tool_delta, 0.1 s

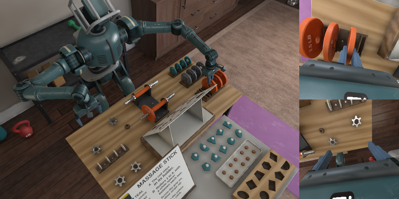R -340 968 631, -1 100 1, -74 0 -67, 110. L 375 1108 993, 12 98 -13, -74 0 -67, 14. Base. Camera 1216, -2 79 61, 100 3 0

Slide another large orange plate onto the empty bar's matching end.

L501500493500500500486 B500500500
